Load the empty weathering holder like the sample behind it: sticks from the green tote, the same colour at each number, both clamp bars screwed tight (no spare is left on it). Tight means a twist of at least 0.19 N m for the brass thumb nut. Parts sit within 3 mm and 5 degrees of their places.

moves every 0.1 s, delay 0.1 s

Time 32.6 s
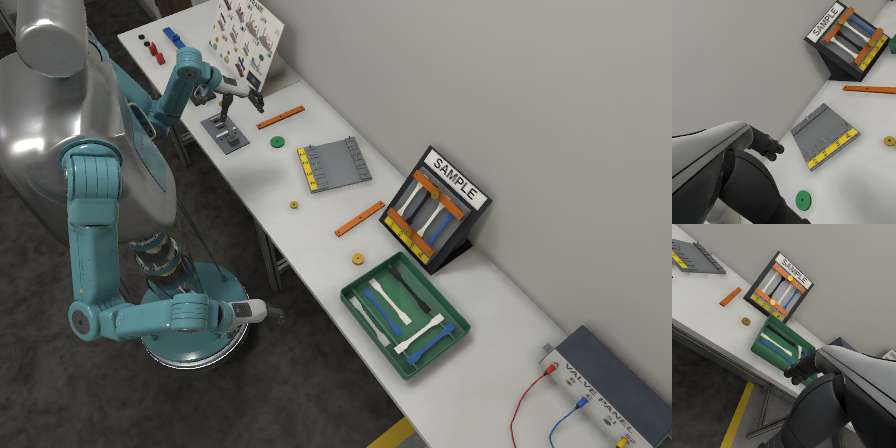C556 R453763358500600500593500536096t515488623i521606624m504606625e369747358 L431751520500600500407500464096t515512623i521394624m504394625e364758521

hold
R503498500t500506501i500494501m500494500 L500499503500501500500
R508496500t500511501i500489501m500488500 L501497508500502500500e502499511
R518492500500500499500t500511501i500488501m500488500 L502494518500504500500e503496526
R528488500501500498500t500512500i500488500m500488500 L502492529500507500500e503493540
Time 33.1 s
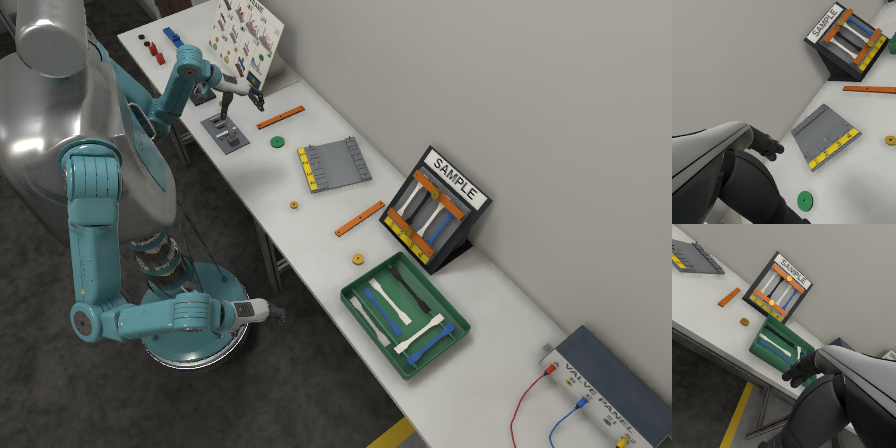C556 R457762358500600500593499536083t515498624i521595626m504596625e373746357 L432750524500600500406500466096t515512623i521394624m504394625e365757526

R538484500501500498500t500512500i500489500m500488500 L501489539500509500500e500489552
R544480500501501498500t500512500i500489500m500488500 L500487545500511500500e495484560
R547478499501501497500t500512500i500489500m500488500 L495485547500512500500e487479563
R548478499501501497500t500511500i500489500m500488500 L488485546499512500500e478477562
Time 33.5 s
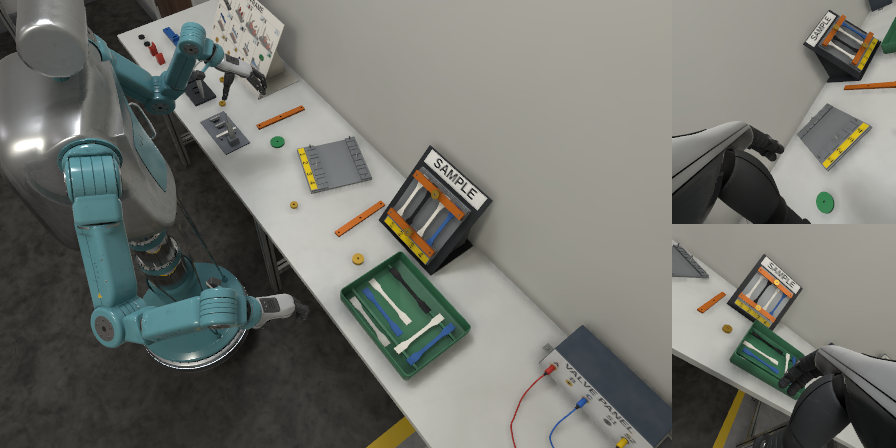C556 R474754358503600502593496536055t515512624i521581626m504582625e389741352 L431745542500600501402500481096t515512623i521394624m504394625e363751550

R548478500500500497500t500510500i500488500m500488500 L480484543499512500500e468474559
R548478500500500497500t500509500i500488500m500488500 L475484541500512500500e460470555
R548479500501501496500t500509500i500494500m500495500 L472484540500512500500e453466550
R548479500501501496500t500505500m500498500 L471485540499512500500e454469538
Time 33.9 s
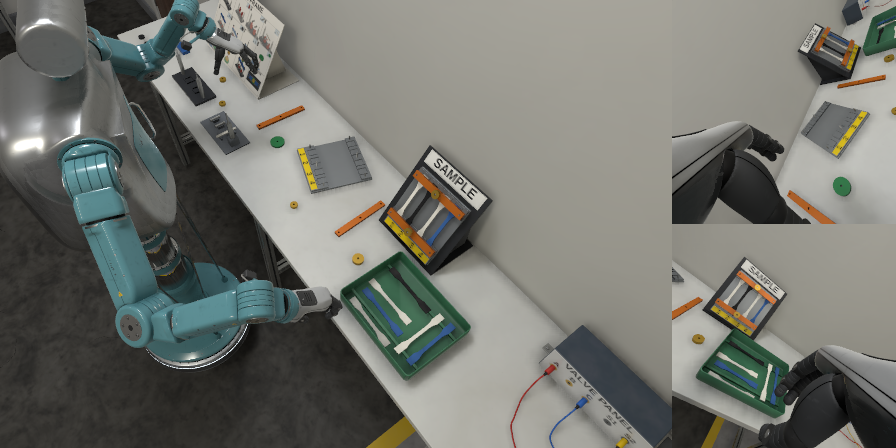C556 R495745358507600503593493535030t515523625i521568626m504568625e406730349 L422738559500600501400500498096t515512623i521394624m504394625e347739573

R549479500501501496500t501507498i500493498m500496499 L470485539499512500500e462478523
R549478499501500497500t500501500i500498500m500497500 L470485538499512500500
R546480499501500497500t500505499i500496499m500498499 L467486536500512501500e466481513
R541482499501501497500t501513497i500492498m500496499 L463486532500512501500e464480511
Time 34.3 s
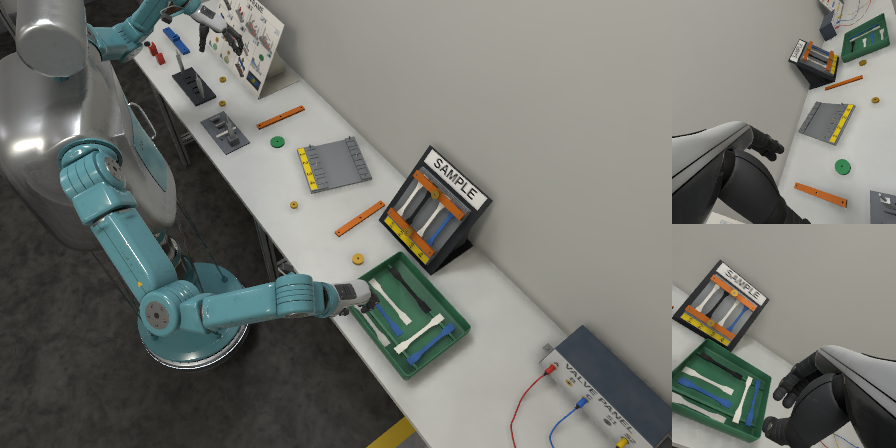C556 R515736357510599505593489534022t515528624i521564625m504565625e423718352 L409732575501600500401500516096t515512623i521394624m504394625e332730581

R531486500500501497500t500501500i500499500m500499500 L459487527500512501500e467485506
R521490501500500497500t500505499i500497500m500497500 L456488524500512501500e466485503
R512496502t499493502i500506502m500502501 L458489520500511501500e465484501
L462490517500510501500e469484500
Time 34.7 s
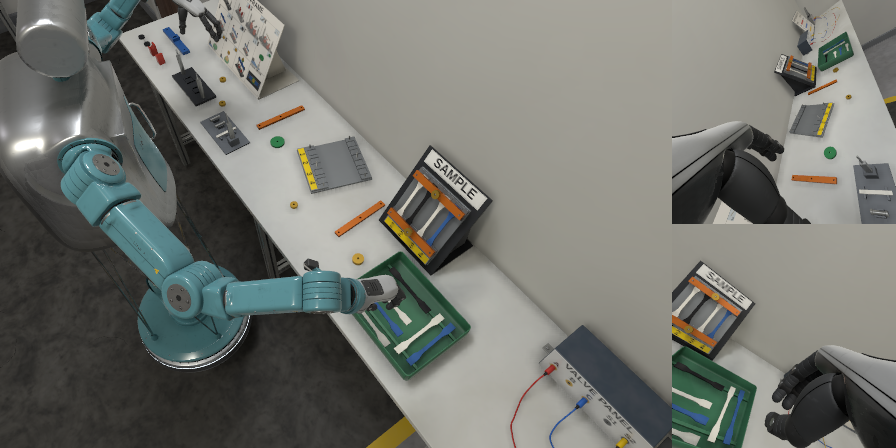C556 R524732357513599505593486534013t516534623i521561625m504563625e431712357 L391726586501600500406501533096t515512623i521394624m504394625e317724583

L470493513500507501500e478488499
R500500500 L480496509500505501500e486493499
L489499505e493496500
L496500502
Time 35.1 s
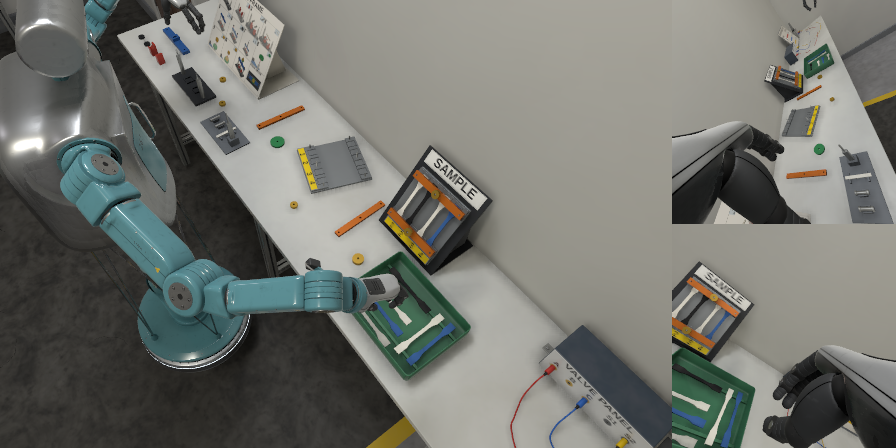C556 R525732357513599505593486534021t515529624i521565626m504565625e431712357 L382724590501600500409501540096t515512623i521394624m504394625e311720582

hold
hold
hold
B502500506
B506499520
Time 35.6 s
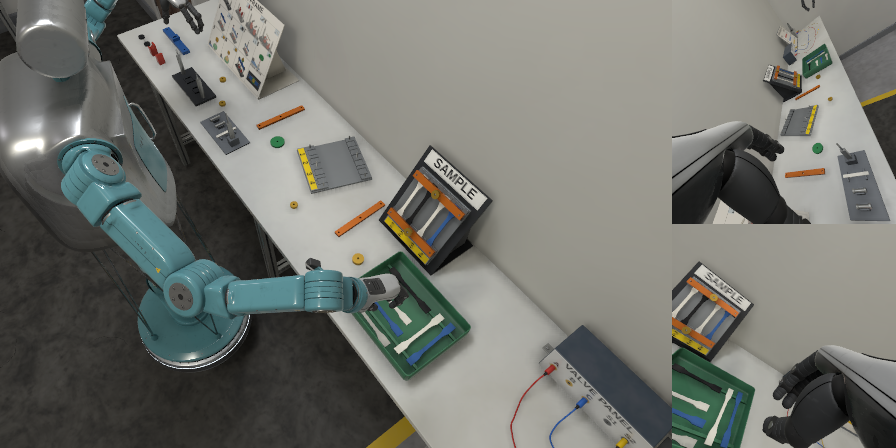C556 R525732357513599505593486534021t515529624i521565626m504565625e432712358 L382724590500600500408500540096t515512623i521394624m504394625e310720582

B512499538
B516499552
B518499559
B518498557
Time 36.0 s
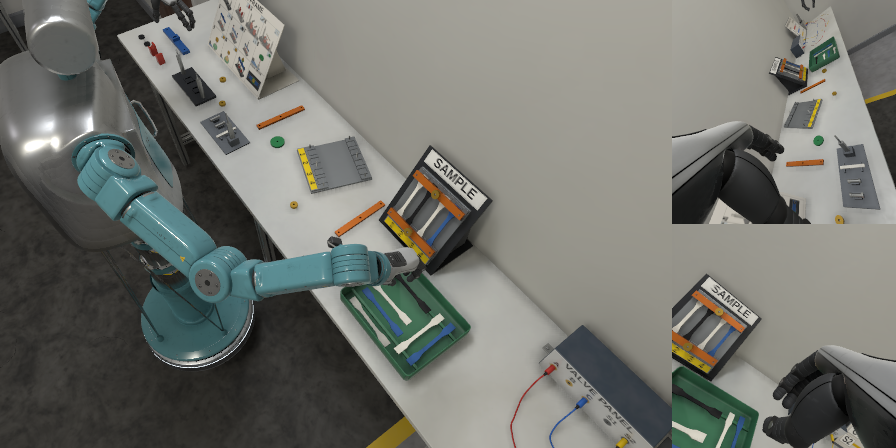C556 R541732382512599507588486545021t515529624i521565626m504565625e452712373 L371724595500600500404500528096t515512623i521394624m504394625e299720577

B515498547
B509499531
hold
hold
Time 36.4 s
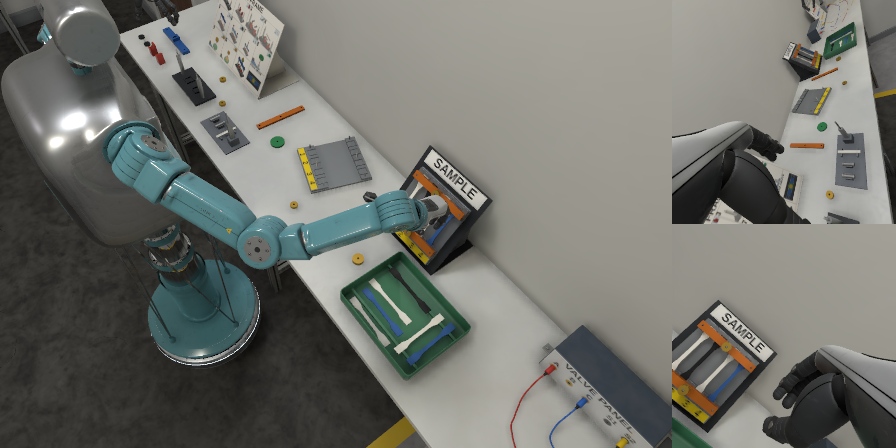C556 R555732408511599508582486556021t515529624i521565626m504565625e465712385 L359724598500600500401500516096t515512623i521394624m504394625e291720573

hold
hold
hold
hold
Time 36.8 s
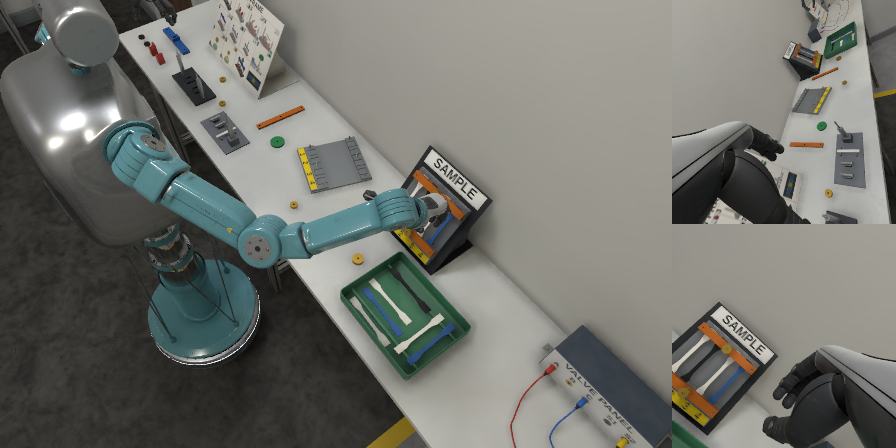C556 R554732407512599508582486555021t515529624i521565626m504565625e464712384 L359724598500600500401500517096t515512623i521394624m504394625e291720573

hold
hold
hold
hold
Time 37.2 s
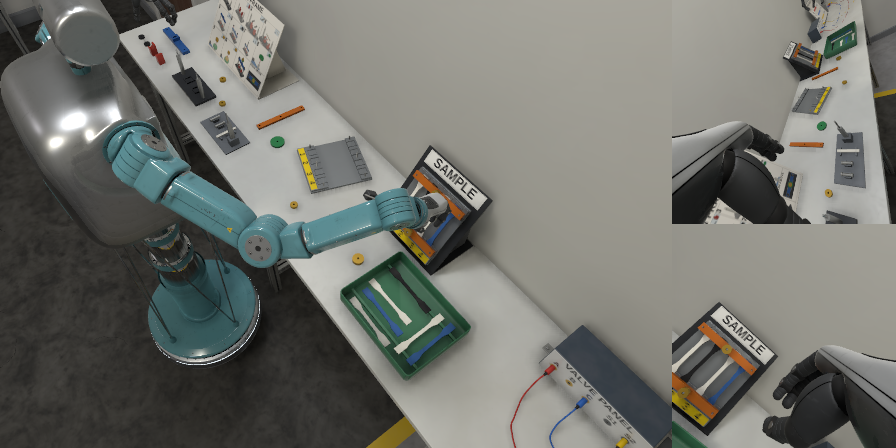C556 R554732407512599508582486555021t515529624i521565626m504565625e464712384 L359724598500600500401500517096t515512623i521394624m504394625e291720573

R500501500 L500501500
R500505500e500505500 L500505500e502506500
R500510500e501511500 L500510500e503513501
R500515500e501516500 L500514500e504518501
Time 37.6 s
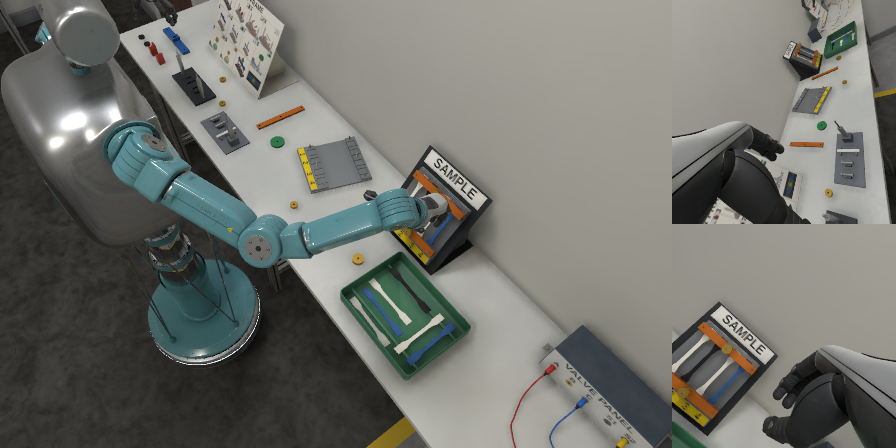C556 R554733407512599508582486555021t515529624i521565626m504565625e464714384 L359725598500600500401500517096t515512623i521394624m504394625e292723573

R500518500e501519500 L501518500e503521501
R500522500e501522500 L500522500e503524500
R500527500e500525500 L500526500e503527499
R501526500e500524499 L500525500e503526499
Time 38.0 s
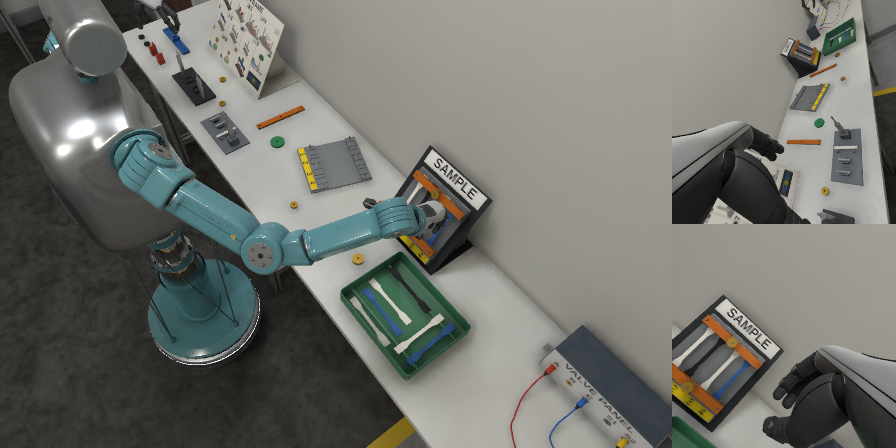C556 R554742407512599508582486555021t515529624i521565626m504565625e464724384 L359734598500600500401500517096t515512623i521394624m504394625e293733573

R501524501e501523499 L500524500e503525500
R500521500e501523499 L500522500e503524501
R499521500e501523499 L500522500e504524501
R500521500e501522499 L500520500e503522502
